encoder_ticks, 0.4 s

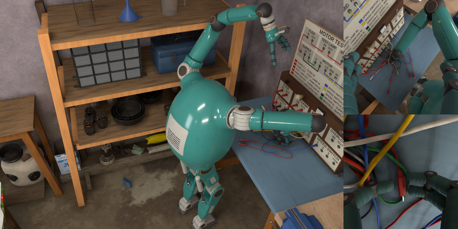R joints 93 71 -106 121 70 -59 167, 404 -259 9, 15 -6 -99, -2 -100 6, 19, tips 0 -19 129, 12 18 131, -12 17 131. L joints 159 31 -75 65 -46 85 -79, 282 -174 613, 26 -46 -85, -93 -34 -11, 126, tips 0 75 145, 12 -74 147, -12 -74 147. Torso joints 476. Base. Camera -855 -965 1350, 41 63 -66, 84 -54 0
3104,2856,839,3424,2844,1381,3949,19,0,-19,129,12,18,131,-12,17,131,3859,2405,1193,2788,1521,3015,1150,126,0,75,145,12,-74,147,-12,-74,147,476,0,0,2048

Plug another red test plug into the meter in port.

3100,2855,838,3422,2842,1382,3949,20,0,-19,129,12,18,131,-12,18,131,3859,2405,1193,2788,1521,3016,1150,126,0,75,145,12,-74,147,-12,-74,147,476,0,0,2048
